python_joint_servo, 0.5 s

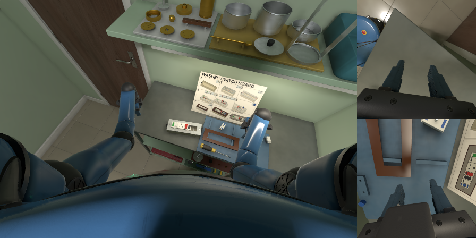R joints 29 9 88 0 -96 -115, 442 -413 931, 0 1 -100, 100 -6 0, 55. L joints 8 26 65 0 -91 -90, 585 288 942, 0 0 -100, 99 15 0, 50. Torso joints 845. Base. Camera 95 1 1752, 47 1 -88, 2 -100 0
right.servo_j([0.502, 0.154, 1.527, 0.005, -1.683, -2.009])
right.gripper.move(0.055)
left.servo_j([0.142, 0.454, 1.127, 0.000, -1.581, -1.567])
left.gripper.move(0.050)
torso.move(0.845)
base.move(0.000, 0.000, 0.000)

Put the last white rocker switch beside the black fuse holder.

right.servo_j([0.775, 0.355, 1.247, -0.002, -1.598, -2.316])
